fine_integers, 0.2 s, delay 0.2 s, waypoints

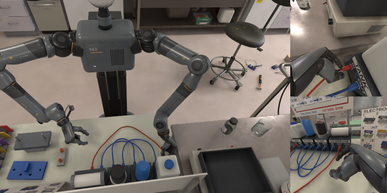R 413 -168 953, 6 67 -74, 100 -9 -1, 19, tips 26 20 124, 26 72 125, 6 40 65, -13 38 59. L 550 272 900, 57 -37 -73, 0 -90 45, 3, tips 17 -27 124, 24 -55 121, 6 -40 65, -13 -38 59. Base. Camera 918 36 1937, -61 14 -78, 15 99 6
41295,-16807,95259,-18789,-17121,-7229,1947,2571,2008,12368,2579,7186,12481,560,4024,6462,-1304,3765,5884,54968,27237,90000,25712,1858,8057,342,1664,-2748,12408,2428,-5480,12113,560,-4000,6488,-1303,-3763,5906,0,0,0

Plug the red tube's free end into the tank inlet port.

41131,-16871,95284,-18876,-17061,-7276,2057,2644,2010,12375,2569,7225,12451,560,4026,6453,-1271,3774,5886,54841,27172,90121,25655,1875,8208,2037,2553,-1871,12395,2575,-7132,12399,560,-3904,6569,-1270,-3762,5978,11,0,-11
